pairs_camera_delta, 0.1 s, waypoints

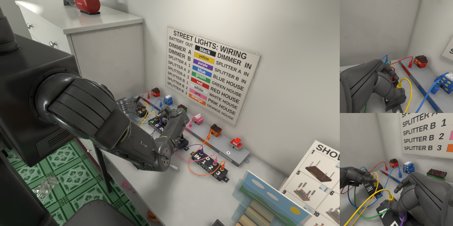R -65 14 1021, -75 35 56, 28 -60 75, 13, tips 13 21 104, 13 58 105, 6 37 62, -9 34 55, -18 33 50. L -158 -43 1076, 57 26 78, 61 50 -61, 13, tips 12 -21 104, 13 -57 105, 5 -37 62, -8 -34 55, -18 -32 50. Base. Camera 701, 5 -78 -62

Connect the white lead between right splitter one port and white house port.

R: position x=+9 y=-16 z=-17 grip=+1 thumb thumb_x=+0 thumb_y=+0 thumb_z=+0 index index_x=+0 index_y=+1 index_z=+0 middle middle_x=+0 middle_y=+0 middle_z=+0 ring ring_x=+0 ring_y=+0 ring_z=+0 little little_x=+1 little_y=+0 little_z=-1 | L: position x=-6 y=-14 z=-18 rotation rx=-0.7 ry=-0.4 rz=+0.4 grip=+1 thumb thumb_x=+0 thumb_y=+1 thumb_z=+0 index index_x=+0 index_y=+0 index_z=+0 middle middle_x=+0 middle_y=+0 middle_z=-1 ring ring_x=+0 ring_y=+0 ring_z=-1 little little_x=+0 little_y=+0 little_z=-1 | base forward=+0 left=+0 turn_left=+0.0
